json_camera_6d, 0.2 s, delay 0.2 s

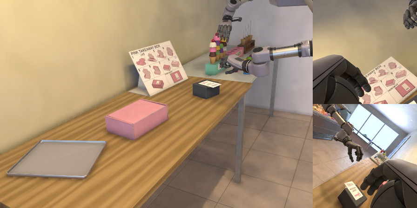R 454 -418 1843, -6 100 5, -36 3 -93, 52, tips 15 13 125, 24 80 126, 5 80 125, -14 81 122, -35 81 109. L 366 -186 1518, -44 40 80, 45 87 -19, 26, tips 15 -27 124, 22 -67 126, 5 -67 125, -11 -40 66, -27 -38 60. Base. Camera 1387, -6 -93 -37
{"right": {"position": [0.454, -0.418, 1.843], "rotation": [0.933, 0.078, -0.352, -0.355, 0.029, -0.934], "gripper": 0.052, "thumb": [0.015, 0.013, 0.125], "index": [0.024, 0.080, 0.126], "middle": [0.005, 0.080, 0.125], "ring": [-0.014, 0.081, 0.122], "little": [-0.035, 0.081, 0.109]}, "left": {"position": [0.366, -0.186, 1.518], "rotation": [0.775, -0.279, 0.566, 0.451, 0.873, -0.187], "gripper": 0.026, "thumb": [0.015, -0.027, 0.124], "index": [0.022, -0.067, 0.126], "middle": [0.005, -0.067, 0.125], "ring": [-0.011, -0.040, 0.066], "little": [-0.027, -0.038, 0.060]}, "base": [0.000, 0.000, 0.000]}

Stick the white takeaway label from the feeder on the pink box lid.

{"right": {"position": [0.454, -0.418, 1.843], "rotation": [0.933, 0.078, -0.352, -0.356, 0.029, -0.934], "gripper": 0.052, "thumb": [0.015, 0.013, 0.125], "index": [0.024, 0.081, 0.126], "middle": [0.005, 0.080, 0.125], "ring": [-0.014, 0.081, 0.122], "little": [-0.036, 0.082, 0.110]}, "left": {"position": [0.366, -0.186, 1.518], "rotation": [0.776, -0.279, 0.566, 0.451, 0.873, -0.187], "gripper": 0.026, "thumb": [0.015, -0.027, 0.125], "index": [0.022, -0.066, 0.125], "middle": [0.005, -0.067, 0.126], "ring": [-0.012, -0.040, 0.066], "little": [-0.027, -0.038, 0.060]}, "base": [-0.007, -0.029, 0.021]}
